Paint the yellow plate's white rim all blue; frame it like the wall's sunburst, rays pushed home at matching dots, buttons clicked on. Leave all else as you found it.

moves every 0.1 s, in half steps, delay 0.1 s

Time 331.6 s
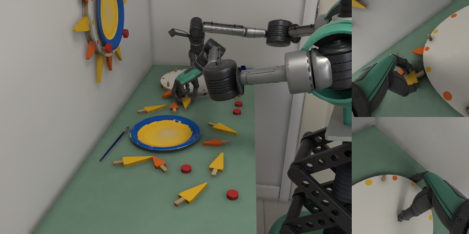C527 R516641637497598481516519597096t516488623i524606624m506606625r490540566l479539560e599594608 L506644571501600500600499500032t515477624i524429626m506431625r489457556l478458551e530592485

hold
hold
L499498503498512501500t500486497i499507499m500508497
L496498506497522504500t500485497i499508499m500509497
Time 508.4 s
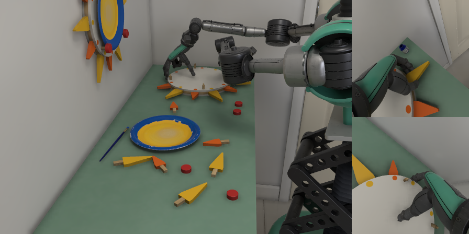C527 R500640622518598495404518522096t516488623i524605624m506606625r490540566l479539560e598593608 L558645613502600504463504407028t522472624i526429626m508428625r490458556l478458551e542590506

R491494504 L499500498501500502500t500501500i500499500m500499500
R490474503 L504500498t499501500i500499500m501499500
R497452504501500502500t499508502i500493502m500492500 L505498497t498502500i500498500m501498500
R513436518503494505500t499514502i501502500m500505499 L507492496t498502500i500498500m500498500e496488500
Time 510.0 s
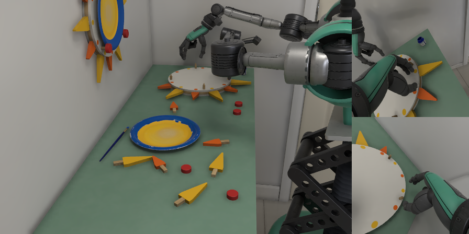C527 R517628650500600501401500489060t515522623i523596626m506599626r490540565l479539559e616592621 L550635607500600503504503400031t515476624i524430625m506430625r490460566l479461559e534580498

Rt500501500i500491499m500489499 L465492479498460501500
Rt500501500i500491500m500488500 L466492481499460498500
Rt500501500i500489500m500488500 L466490481499460498500
Ri500488500m500488500 L465490479497460499500
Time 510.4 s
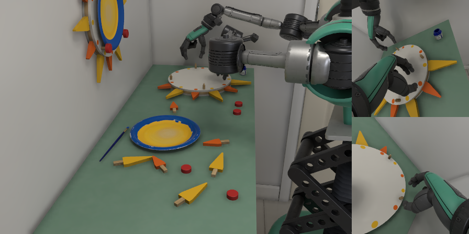C527 R517628650500600501401500489050t515522624i523586625m506587625r490540566l479539560e616592621 L543633603499600502531502405032t515476624i524430625m506429625r490460566l479461559e532578495

Rt500501500i500489500m500488500 L465490479498460501500
Rt500505499i500498500m500497500r500500499 L465490479498460501500
Rt501519496i499493499m500493498r500500497l500500498 L465492479498460501500e499486503
Rt500501500i500496500m500497500r500501500l501500500 L465492479497460499500e501486502
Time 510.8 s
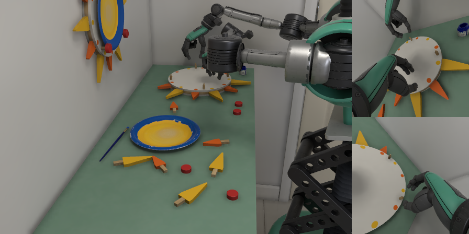C527 R517628650500600501401500489036t515523624i523574626m506574625r490540566l479539560e616592621 L536631599499600501556502417032t515476624i524430625m506429625r490460566l479461559e531576493

Rt500505499i500493499m500494499r500500499l500500499 L466492481499460498500e502488504
Rt499490502i501500500m500499501r500500502l500500501 L466490481499460498500
Rr500500501 L468492480498462501500
L474492484498468501500
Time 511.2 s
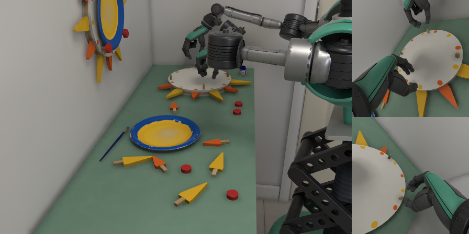C527 R517628650500600501401500489025t515529623i523568625m506569624r490540565l479539559e616592621 L529630595500600501577500436032t515476624i524430625m506429625r490460566l479461559e531574494

L480494487498476501500
L487496491499484498500
L491498495500490500500
L496498497
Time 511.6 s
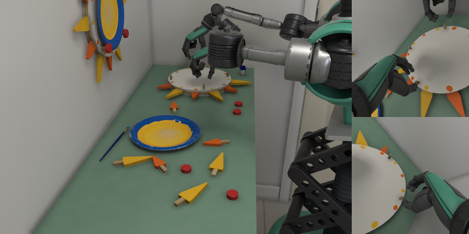C527 R517628650500600501401500489032t515524624i524570625m506570625r490540566l478539559e616592621 L524629592500600500587500452032t515476624i524430625m506429625r490460566l479461559e532573495

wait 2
L500500500
hold
R502508499 L502508495
R504524500 L506524486
